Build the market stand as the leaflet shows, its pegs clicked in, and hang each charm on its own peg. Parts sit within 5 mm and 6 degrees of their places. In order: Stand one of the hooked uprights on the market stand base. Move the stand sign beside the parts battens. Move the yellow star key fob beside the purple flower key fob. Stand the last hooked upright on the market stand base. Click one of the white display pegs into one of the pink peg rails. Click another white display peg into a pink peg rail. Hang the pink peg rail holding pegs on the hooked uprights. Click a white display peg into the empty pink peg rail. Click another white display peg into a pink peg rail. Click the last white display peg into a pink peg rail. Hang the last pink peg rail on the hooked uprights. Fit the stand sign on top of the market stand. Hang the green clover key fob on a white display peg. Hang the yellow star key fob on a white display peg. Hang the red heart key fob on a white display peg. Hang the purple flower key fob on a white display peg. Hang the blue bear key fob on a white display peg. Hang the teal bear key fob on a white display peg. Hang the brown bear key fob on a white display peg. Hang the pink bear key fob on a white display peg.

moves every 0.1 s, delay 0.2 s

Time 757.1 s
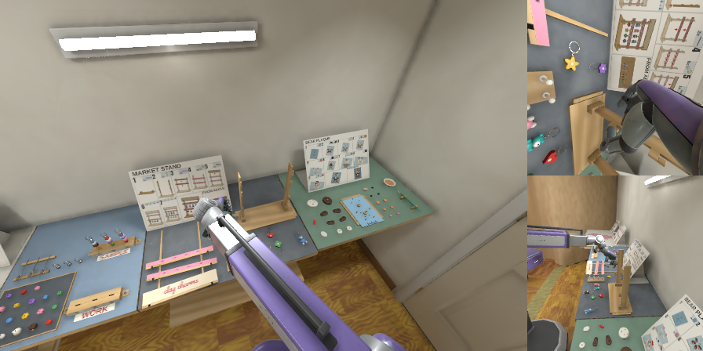C543 R469687388564573524436533569019t516520606i517572606m506536587r492531578l482532570e470636336

R506532475483493532500t501502500i501496500
R505532478486496530500t501500500
R505529482489499527500t500501500i500498500
R504524487492501521500t500503500
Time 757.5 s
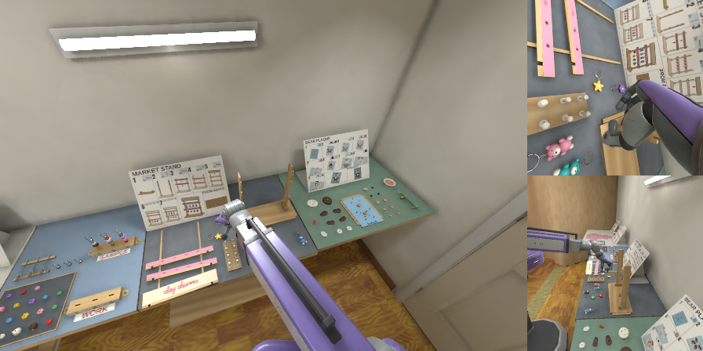C543 R469699378527596510417518554007t518528604i518566605m506536587r492531578l482532570e491639336

R503517491495502515500t500502499i500497499l501500500
R502510494497502508500t500501500i500500499
hold
R501502499i500501500l500500501
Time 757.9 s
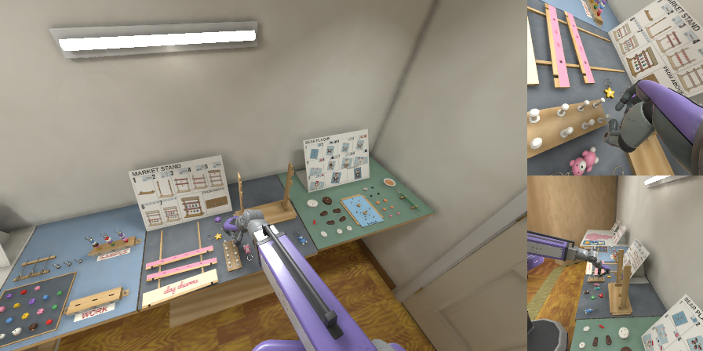C543 R469707373502600501416501554004t518531604i518563605m506536587r492531578l482532570e503649336

hold
hold
hold
R500504498500500501500
R499510498
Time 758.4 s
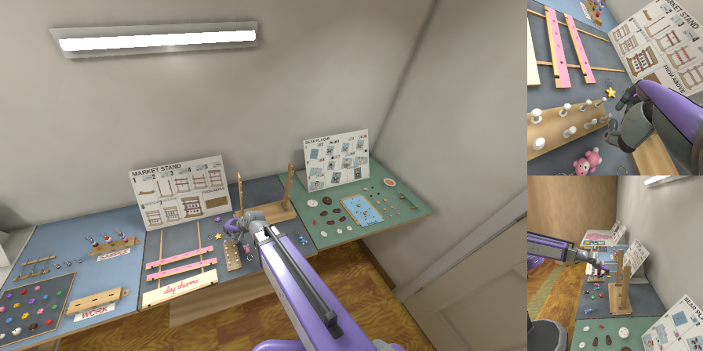C543 R469708373500600500416500554005t518531604i518564604m506536587r492531578l482532570e504650336

R499516498
R499518498500499500500
R500517499
R501512499
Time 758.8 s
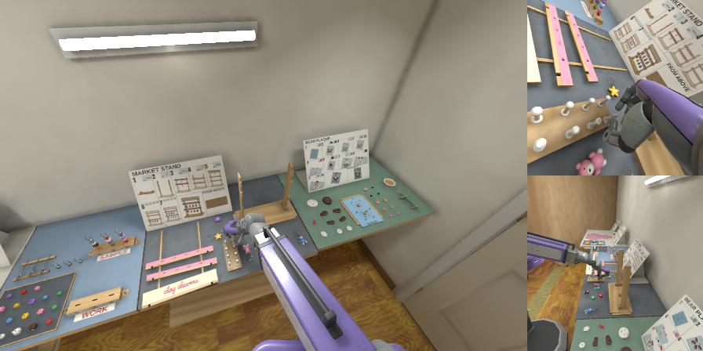C543 R469712373500600500416500554005t518531604i518564604m506536587r492531578l482532570e504653336

R501507499
hold
hold
hold
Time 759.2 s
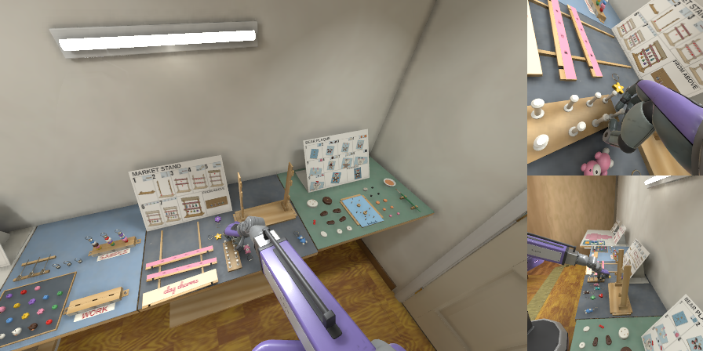C543 R468717373500600500415500553005t518531604i518564604m506536587r492531578l482532570e504657336

Rt500504500i500497500
Rt500505500i500496500
Ri501496500
Rt500503500i501495499
Ri501495499
Rt500502500i500495499
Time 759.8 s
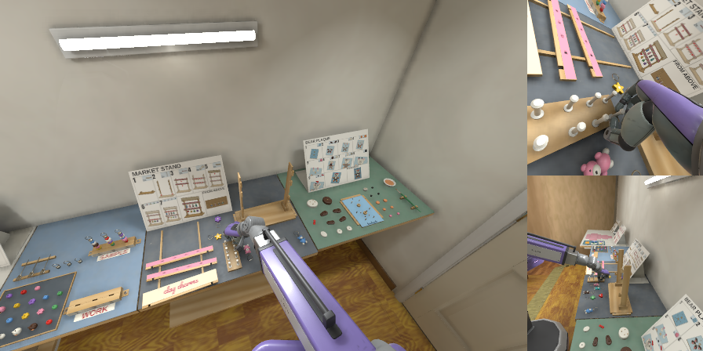C543 R468717373500600500415500553000t518535604i519561604m506536587r492531578l482532570e504657336

Rt500502500i501495499
Ri500499500
Rt500501498i500498498m500500499l501500500
Rt501503497i501496497m500499496r500499496l501500497
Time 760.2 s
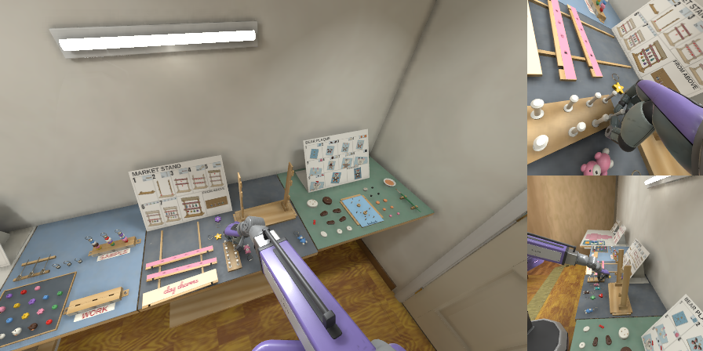C543 R468717373500600500415500553000t518537605i520555604m506536587r492531578l482532570e504657336

Rt501505496i501494496m500498496l502499496
Ri501495497m500498496r500499496
Rt500506497i501494497m500498496r500499496l502499496
R501497499m500498496r500499496l501499496
